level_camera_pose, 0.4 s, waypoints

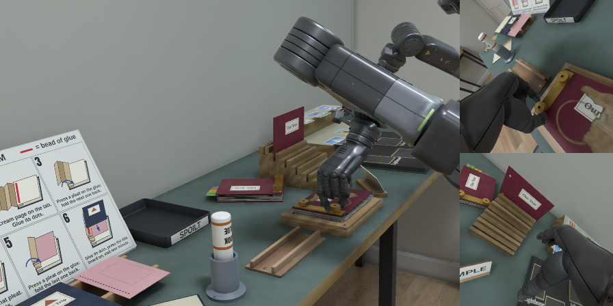R 357 308 1467, 0 100 0, -82 0 57, 96, tips 15 -12 123, 21 106 124, 4 106 125, -13 107 122, -28 104 102. L 205 434 1115, 0 100 0, 86 0 51, 12, tips 16 -28 124, 16 -66 125, 7 -45 62, -11 -43 56, -22 -42 51. Base. Camera 495, -2 26 96, 100 6 0
R589577617500600500418500557096t500500500i500500500m500500500r500500500l500500500 L551609529500600500586500551012t500500500i500500500m500500500r500500500l500500500 B500500500

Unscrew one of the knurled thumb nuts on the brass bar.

L551609528500600500599500488019t499505500i500495500m500502507r500501504l501503504
